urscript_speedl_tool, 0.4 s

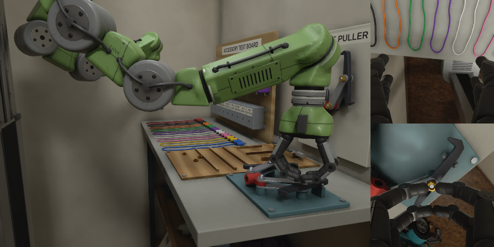R 226 214 524, -3 100 -5, 85 0 -52, 8, tips 19 -12 131, 18 12 131, -18 7 129, -18 -7 129. L -137 139 1199, 0 100 0, 31 0 -95, 126, tips 18 74 147, 18 -74 147, -18 -74 147, -18 74 147. Base. Camera 259, 0 18 98, 100 1 0

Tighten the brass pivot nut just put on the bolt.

speedl(in_tool([0.000, -0.009, 0.000, 0.02, -0.01, 0.58]), a=5) # right
rq_move(255) # right
set_thumb([0.000, -0.004, 0.001]) # right
set_index([0.000, 0.003, 0.002]) # right
set_middle([0.000, 0.005, 0.001]) # right
set_ring([0.000, -0.005, 0.001]) # right
speedl(in_tool([0.000, 0.000, 0.000, 0.00, 0.00, 0.00]), a=5) # left
rq_move(0) # left
set_thumb([0.000, 0.000, 0.000]) # left
set_index([0.000, 0.000, 0.000]) # left
set_middle([0.000, 0.000, 0.000]) # left
set_ring([0.000, 0.000, 0.000]) # left
set_base([0.000, 0.000, 0.000])
